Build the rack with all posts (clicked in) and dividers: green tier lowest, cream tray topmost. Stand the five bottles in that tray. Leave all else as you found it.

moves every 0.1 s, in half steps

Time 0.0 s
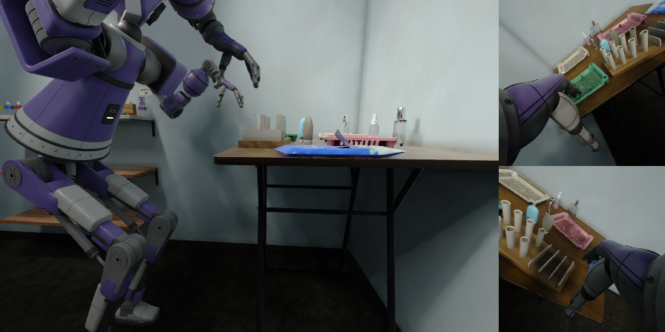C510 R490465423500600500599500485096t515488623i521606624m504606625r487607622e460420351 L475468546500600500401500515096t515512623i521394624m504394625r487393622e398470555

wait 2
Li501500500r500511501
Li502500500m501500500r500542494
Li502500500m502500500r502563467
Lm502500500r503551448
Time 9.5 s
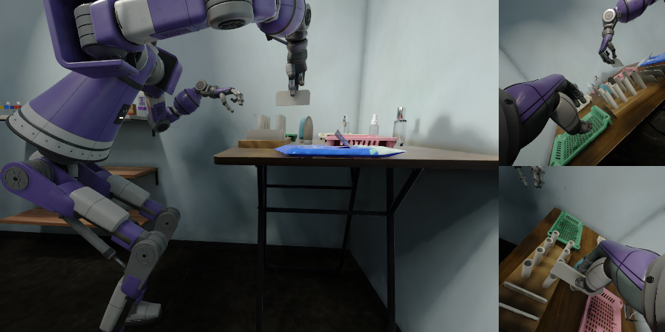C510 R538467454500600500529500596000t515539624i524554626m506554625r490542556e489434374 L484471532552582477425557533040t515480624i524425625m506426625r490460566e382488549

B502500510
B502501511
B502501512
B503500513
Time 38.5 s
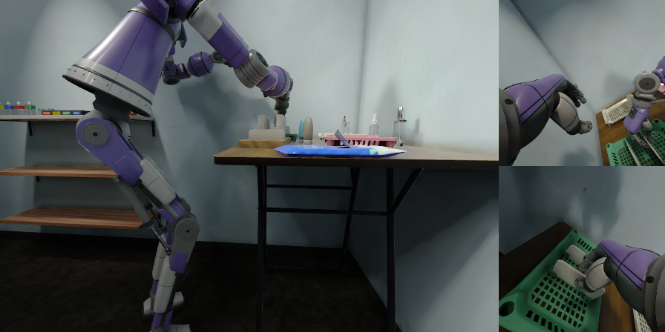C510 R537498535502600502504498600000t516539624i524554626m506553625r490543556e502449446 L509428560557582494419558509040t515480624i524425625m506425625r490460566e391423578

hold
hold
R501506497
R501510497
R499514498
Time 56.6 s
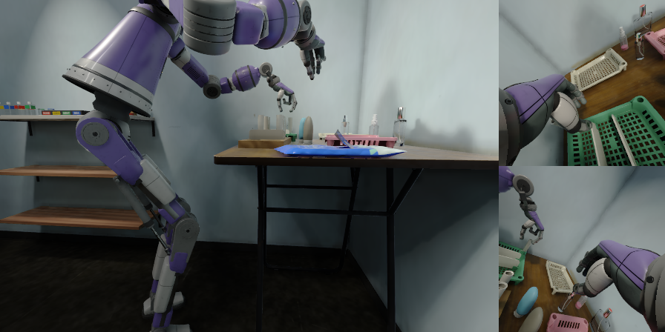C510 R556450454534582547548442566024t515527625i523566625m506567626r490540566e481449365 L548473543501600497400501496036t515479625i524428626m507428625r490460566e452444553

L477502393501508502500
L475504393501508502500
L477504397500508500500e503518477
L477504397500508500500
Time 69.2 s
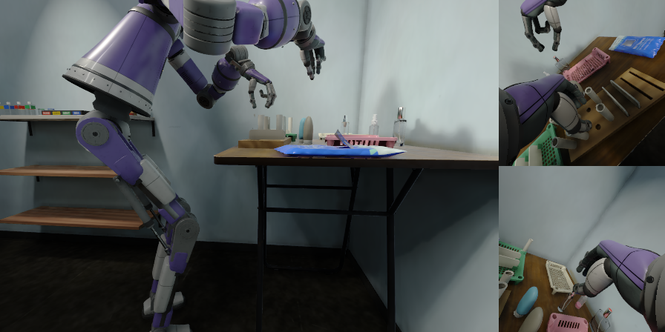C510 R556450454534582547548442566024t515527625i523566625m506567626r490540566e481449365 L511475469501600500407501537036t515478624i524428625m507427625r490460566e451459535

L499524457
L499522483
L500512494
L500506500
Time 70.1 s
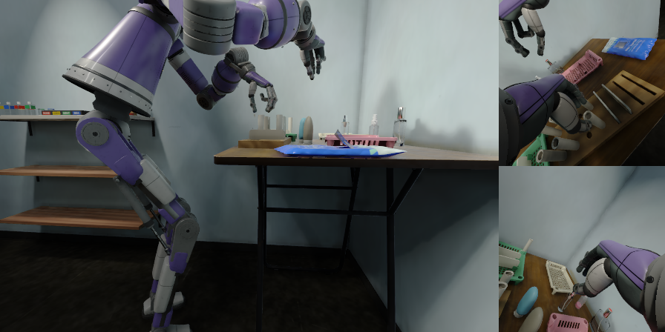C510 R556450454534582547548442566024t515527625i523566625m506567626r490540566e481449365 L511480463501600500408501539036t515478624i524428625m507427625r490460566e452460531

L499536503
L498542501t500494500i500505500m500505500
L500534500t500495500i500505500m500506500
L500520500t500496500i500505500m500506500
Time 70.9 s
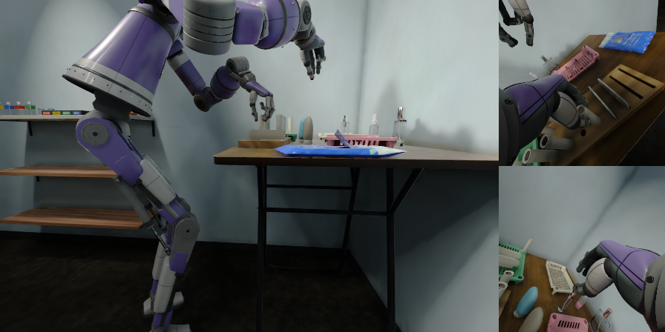C510 R556450454534582547548442566024t515527625i523566625m506567626r490540566e481449365 L511488463500600500408500540017t515471625i524439626m507438626r490460566e448462532

Lt501486496i499504498m499506497r500500498
Lt502481494i499505497m499508497r500500497
Lt502486496i499505498m499507498
Lt501487496i499506498r500500497
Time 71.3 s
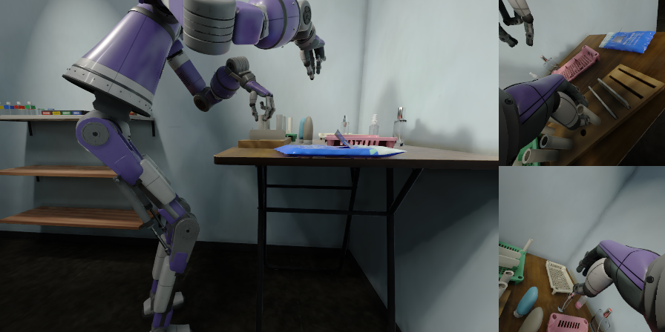C510 R556450454534582547548442566024t515527625i523566625m506567626r490540566e481449365 L511488463500600500408500540015t515468624i524438625m506438625r490460563e448462532

Lr500500497
hold
Lr500500497
hold
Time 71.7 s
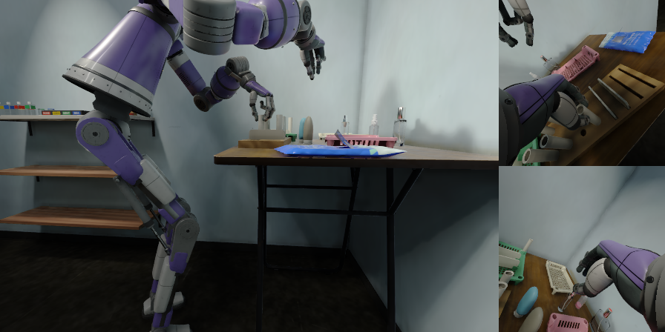C510 R556450454534582547548442566024t515527625i523566625m506567626r490540566e481449365 L511488463500600500408500540015t515468624i524438625m506438626r490460560e448462532

L500490500
L500480500r500499498
L500466500e520486501
L503456501500498500500
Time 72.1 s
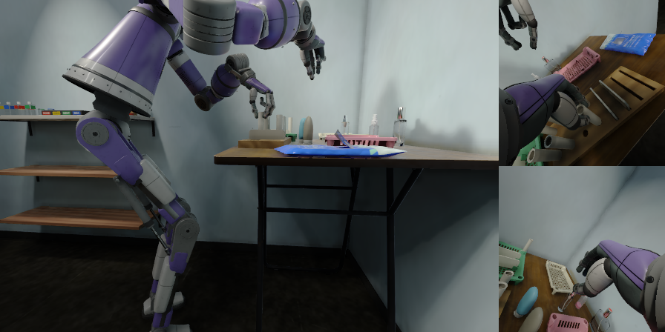C510 R556450454534582547548442566024t515527625i523566625m506567626r490540566e481449365 L511484463500600500408500540015t515468624i524438625m506438626r490459557e450461532

L516446517500494500500t500488496r500499499
L532440535500488500500
L543434551501484502500
L550430559501482502500
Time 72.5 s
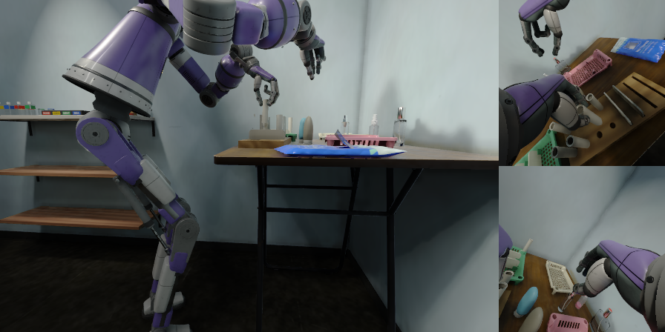C510 R556450454534582547548442566024t515527625i523566625m506567626r490540566e481449365 L517472469500600500406500533015t515468624i524438625m506438626r490458557e456456534

L555436564500482500500e536448530
L559444569500480500500e534440540
L564458575500478500500e525450535
L569470578500476500500e515464522
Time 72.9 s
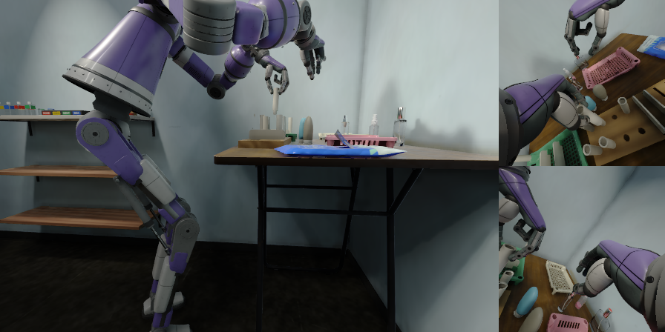C510 R556450454534582547548442566024t515527625i523566625m506567626r490540566e481449365 L529460484499600500402499519015t515468624i524438625m506438626r490458557e462446540

L570492579502474499500e509478516
L570510579502474499500t500487496i498507498r500499499e505484511
L564534577502476499500t500485496i498508498m500508496
L562548572499478498500t500483495i498509498m500509496
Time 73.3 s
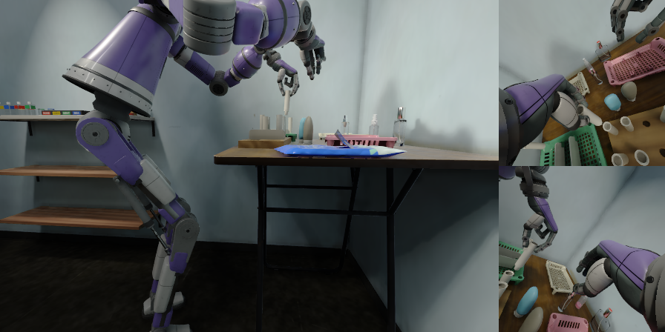C510 R556450454534582547548442566024t515527625i523566625m506567626r490540566e481449365 L543461500499600500400499502015t515468624i523438625m506438626r490457556e464442542

L555564566499480498500t501482494i499509497
L547566556501484497500m500509496
L530558535502490499500
L515548515502494499500
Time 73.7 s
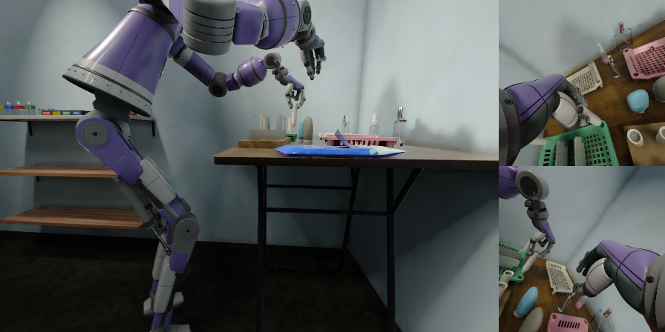C510 R556450454534582547548442566024t515527625i523566625m506567626r490540566e481449365 L552473512499600500400499490014t514468624i524439625m506439625r490457556e463444541

L506534504
L500518500
L500506500
L500504500
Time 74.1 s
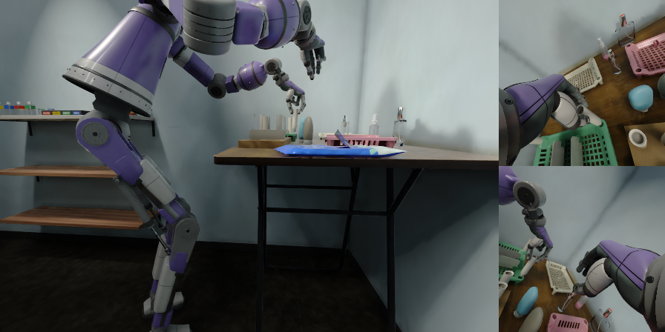C510 R556450454534582547548442566024t515527625i523566625m506567626r490540566e481449365 L553478512499600500401499489014t515468624i524439625m506439625r490457556e462445541

hold
hold
hold
L497502499
L495506498
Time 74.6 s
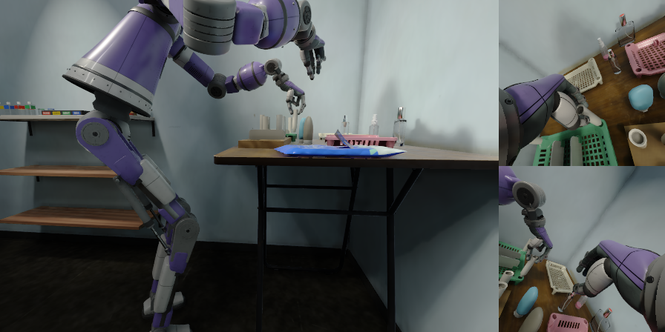C510 R556450454534582547548442566024t515527625i523566625m506567626r490540566e481449365 L553479512499600500401499489014t515468624i524439625m506439625r490457556e462446541

L496512500
L500514500
L500516500
L499514498
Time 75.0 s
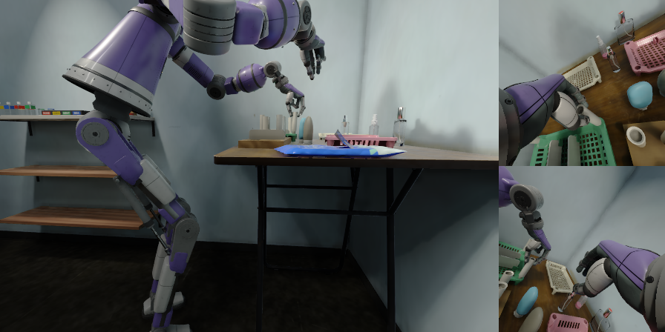C510 R556450454534582547548442566024t515527625i523566625m506567626r490540566e481449365 L552482512499600500401499489014t515468624i524439625m506439625r490457556e461447540

L500510500
hold
hold
hold
L500508500
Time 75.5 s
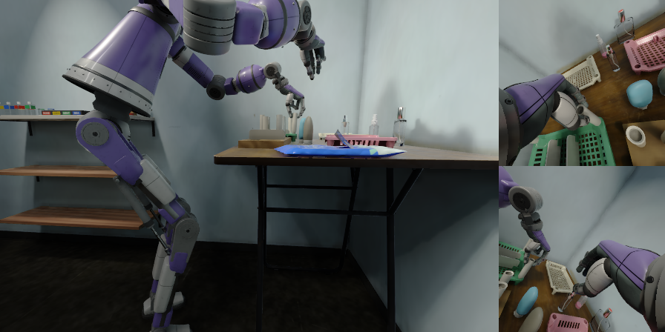C510 R556450454534582547548442566024t515527625i523566625m506567626r490540566e481449365 L553483512500600500401500489014t515468624i524439625m506439625r490457556e461447540

L498516501
L498514501
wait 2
L500502500t501486496i498507498m500507497
L500500500t500495499i499502499m500502499
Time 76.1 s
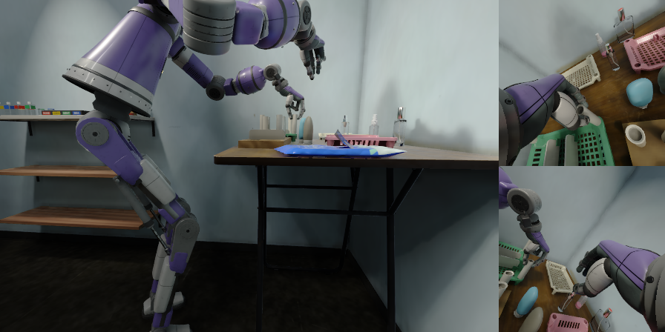C510 R556450454534582547548442566024t515527625i523566625m506567626r490540566e481449365 L553484512500600500401500489015t514469624i523439625m506439625r490457556e460448540

Lt500501500i500499500m500499500
L500500500t500501500m500499500
L500492500t500502500i500498500m500498500
L500482500t500502500i500498500m500498500
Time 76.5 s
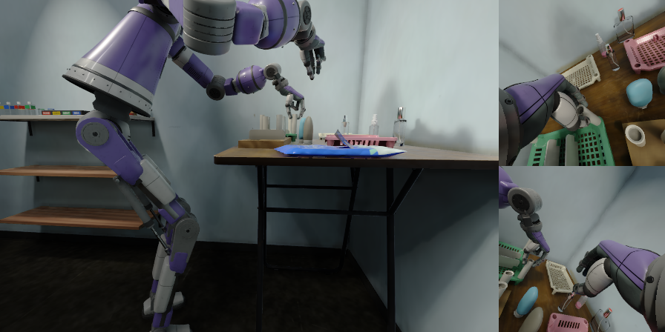C510 R556450454534582547548442566024t515527625i523566625m506567626r490540566e481449365 L552483512499600500401499489019t514471624i524437625m506436625r490457556e461448540

L500468500t500503500i500497500m500497500
L496462500m500497500r500501502
L482472499i500498500r500502505e494492518
L469490498t501500500i500498500r500501505
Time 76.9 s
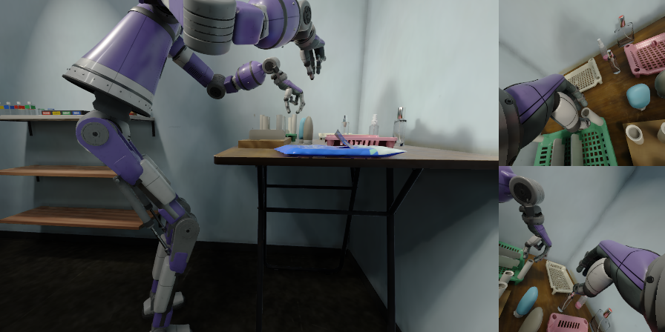C510 R556450454534582547548442566024t515527625i523566625m506567626r490540566e481449365 L550477512500600500401500489025t514474624i524434625m506433625r490458559e461446542

L473502498t501500500r500501505
L487510499r500501505
L498516501r500501505
L498522501
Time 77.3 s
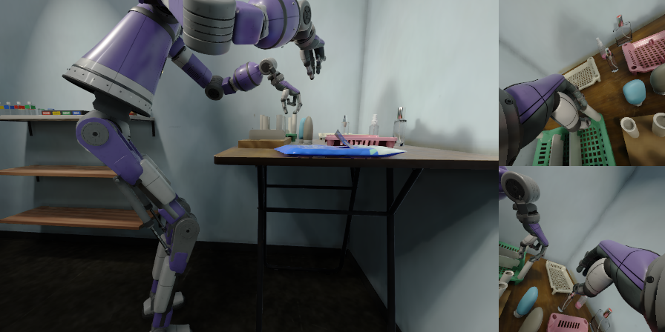C510 R556450454534582547548442566024t515527625i523566625m506567626r490540566e481449365 L548478511500600500401500489024t515473624i524434625m506434625r490459565e459447543

L494530502
L493538503i500498501m501498501
L493540505m501496502
L493538505i500496502
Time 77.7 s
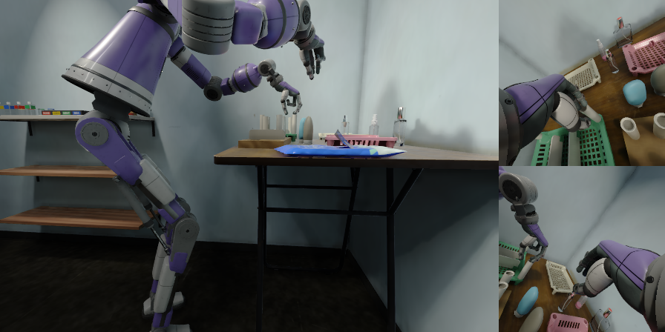C510 R556450454534582547548442566024t515527625i523566625m506567626r490540566e481449365 L548479511503600500401503489023t515473624i524435624m506435624r490459566e457448543

Li500496502m501495502
L493534503m501495503
L494522502i500495503m501495503
L498508501m500495503
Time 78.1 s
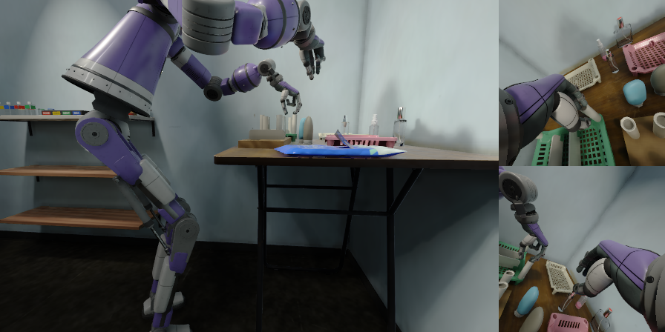C510 R556450454534582547548442566024t515527625i523566625m506567626r490540566e481449365 L548478511502600500401502489025t515473624i524433625m507433625r490459566e457448544

L500498500i500496502m500495502
L503488501
L503480501m500498501
L502476499i500501499m500502499
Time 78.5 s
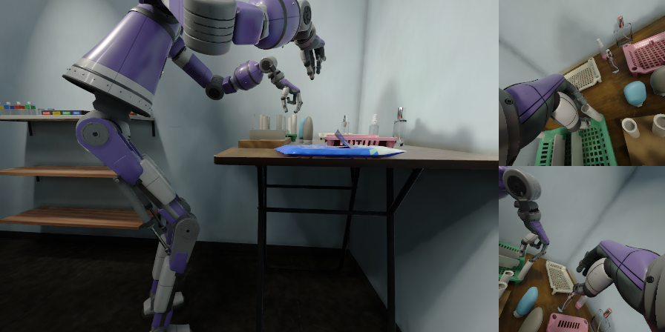C510 R556450454534582547548442566024t515527625i523566625m506567626r490540566e481449365 L548476512500600500401500489029t515473624i524430627m507429627r490459566e459447543

Li500502499m500504499
L500494500i500502499
Lm500502499
hold
L499500498t500503500i500498500m500498500
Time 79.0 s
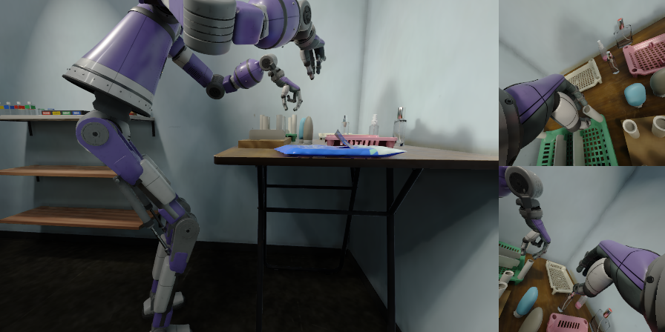C510 R556450454534582547548442566024t515527625i523566625m506567626r490540566e481449365 L548474512500600500401500489026t515474624i524432626m507433625r490459566e460446543

L495494487500502500500t500505500i500496500m500495500
L488490470500504500500
L480494446500508500500
L470500423500510500500
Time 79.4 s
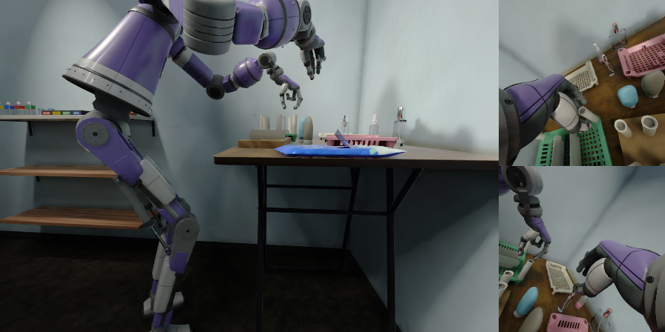C510 R556450454534582547548442566024t515527625i523566625m506567626r490540566e481449365 L545473506500600500400500492035t515478624i524428626m507428625r490459566e460447542

L466504408500512500500
L465506404500514500500e507514471
L464506407498514501500e507512469
L463506405498514501500e508512462
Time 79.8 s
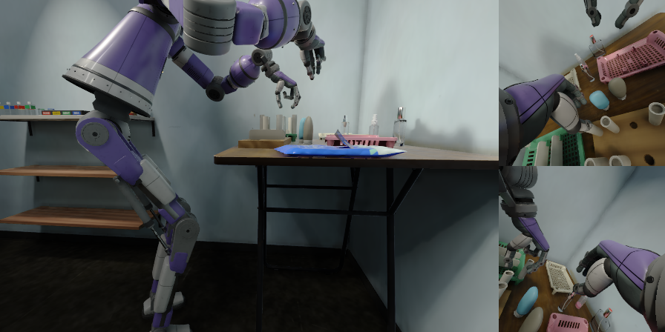C510 R556450454534582547548442566024t515527625i523566625m506567626r490540566e481449365 L538474487500600500400500501035t515478624i524428626m507428625r490459566e461450536

L464506402500514500500
L465506404500514500500
L465506411500512500500
L467506416498512501500
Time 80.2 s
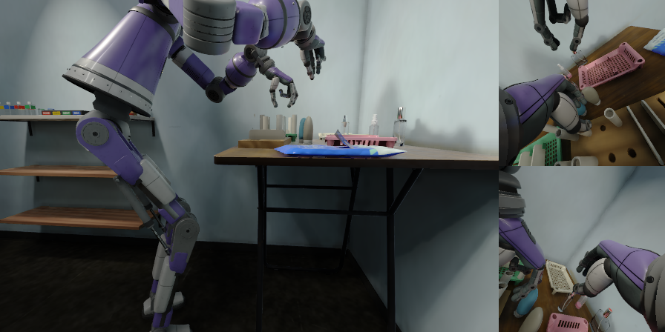C510 R556450454534582547548442566024t515527625i523566625m506567626r490540566e481449365 L531475467500600500401500511035t515478624i524428626m507428625r490459566e463453526

L478514442500508500500
L489522468500504500500
L495522487
L499514498
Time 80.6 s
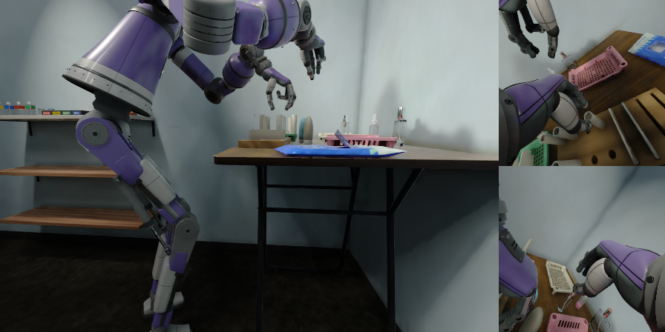C510 R556450454534582547548442566024t515527625i523566625m506567626r490540566e481449365 L528478458500600500401500515035t515478624i524428626m507428625r490459566e463455521

hold
L501504502
hold
L500502500
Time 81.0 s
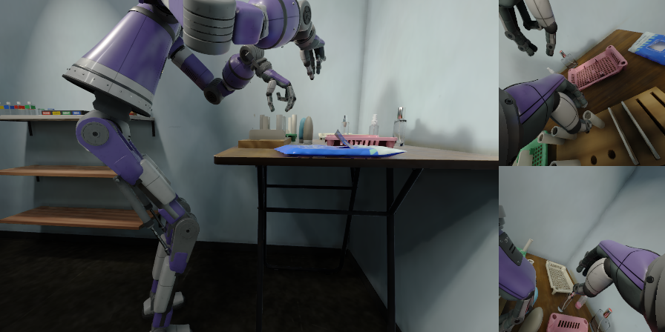C510 R556450454534582547548442566024t515527625i523566625m506567626r490540566e481449365 L528479458500600500401500514035t515478624i524428626m507428625r490459566e463455521

hold
hold
L500518500t500497500i500504500m500503500
L501534502t500494500i500507500m500505500
L501542502
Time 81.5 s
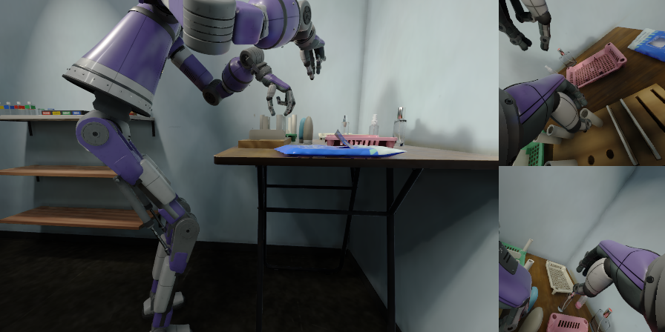C510 R556450454534582547548442566024t515527625i523566625m506567626r490540566e481449365 L528484459500600500401500515027t515475624i524433626m507432625r490459566e461456521

L501532502t500495500i500507500m500505500e492506506
L500520500t500496500i500507500m500505500
Lt500496500i500507499m500505500
Lt500496500i500507499m500505500
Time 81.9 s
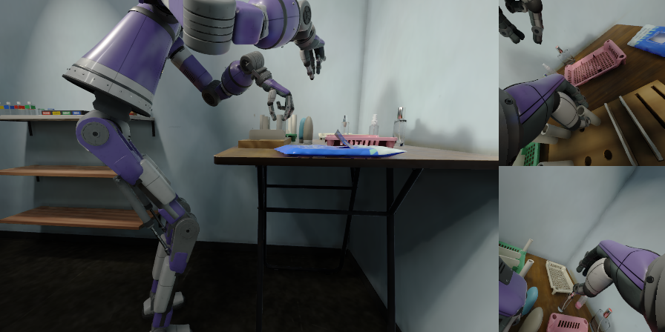C510 R556450454534582547548442566024t515527625i523566625m506567626r490540566e481449365 L528487459500600500401500514017t515471625i524440626m507437625r490459566e460457522

Lt500501500i500501499m500505500
Lt500498500i499502500m500501500
Lt501490498i499504499m499502499r500500499
Lt502482495i499508497m499505497r500500497
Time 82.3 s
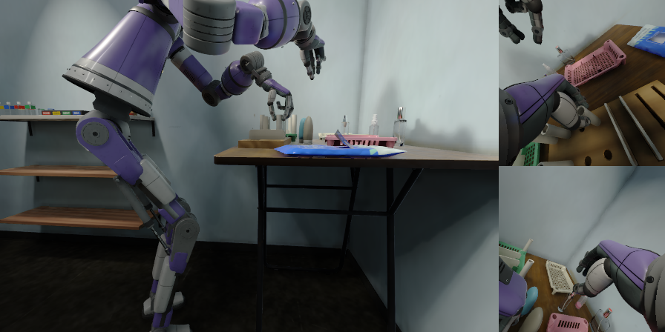C510 R556450454534582547548442566024t515527625i523566625m506567626r490540566e481449365 L528487459500600500401500514016t515470625i524440626m506438626r490459565e460457522

Lt502484495
Li498509497m500507497r500500497
Lr500500497
hold
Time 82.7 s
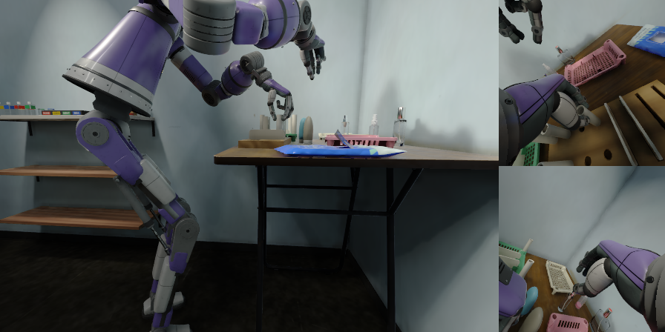C510 R556450454534582547548442566024t515527625i523566625m506567626r490540566e481449365 L528487459500600500401500514014t515469624i524441626m506439625r490459561e460457522

Lr500500497
hold
L500490500r500499497
L500480500
L500466500
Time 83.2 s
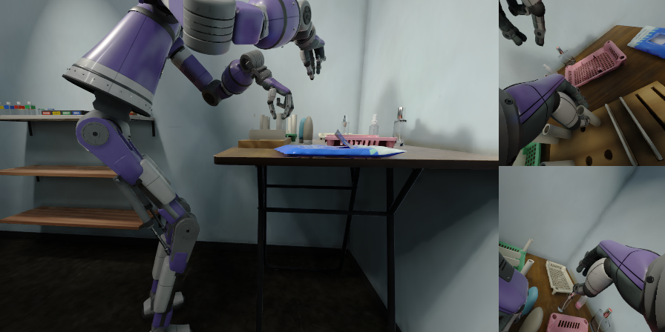C510 R556450454534582547548442566024t515527625i523566625m506567626r490540566e481449365 L528486459500600500401500514014t515469624i524441626m506439625r490458558e461456522

L500456504r500499498
L499442524
L498434548500498500500
L499428570500496500500
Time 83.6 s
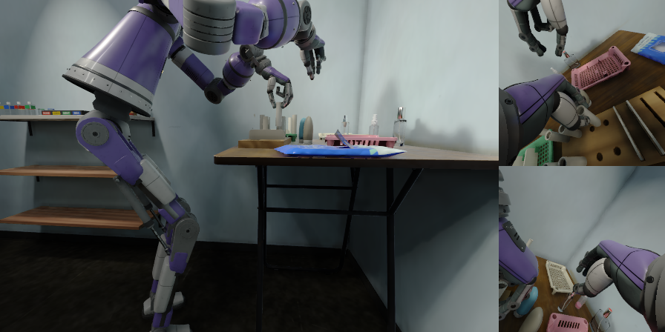C510 R556450454534582547548442566024t515527625i523566625m506567626r490540566e481449365 L528474464500600500401500514014t515469624i524441626m506439625r490458556e463453525

L498428579500496500500t501485496i498510497m500507497r500499500e507468558
L497432588500494500500t502483495m500508497e506452578
L497444597500494500500t502481494i498511496m499509496e495454582
L496464606501494502500t502480493e476470577
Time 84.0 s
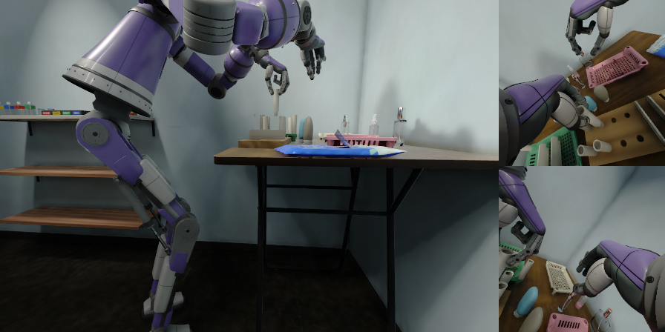C510 R556450454534582547548442566024t515527625i523566625m506567626r490540566e481449365 L527461481501600500401501510014t514469624i524441626m506439625r490457556e463445539

L496486610501494502500i498511496
L497500614500492500500t502485496i498508497m500506498
L497510614500492500500
L497516612500492500500i498509497m500507497
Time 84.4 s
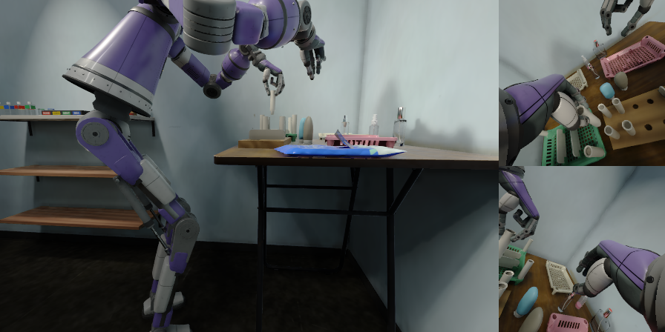C510 R556450454534582547548442566024t515527625i523566625m506567626r490540566e481449365 L526459504501600499400501505014t514469624i524441626m506439625r490457556e453444553

L497520612501492502500m500507497e439502545
L497522614501492502500e440500542
L497522612500494500500t503483495
L495524613500494500500t503481494i498510496m500508496
